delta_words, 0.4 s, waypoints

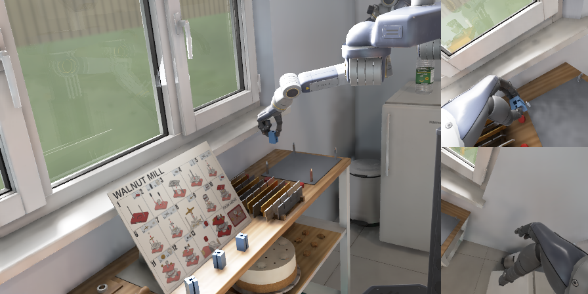R 581 284 1880, 0 100 0, -65 0 76, 96, tips 15 -12 123, 21 106 124, 4 106 125, -13 107 122, -28 104 102. L 148 518 1588, 11 98 17, 81 1 -59, 21, tips 15 -29 124, 23 -66 125, 6 -65 125, -10 -43 56, -22 -42 51. Base. Camera 706, -3 33 94, 99 10 0

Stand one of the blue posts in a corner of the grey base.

R left 1 away 1 tipaway 0 L left 30 down 43 away 32 tipnear 1 cw 1 tipleft 2 close 15t501487496i499505499m500506498r500500500l501501500 B500500500
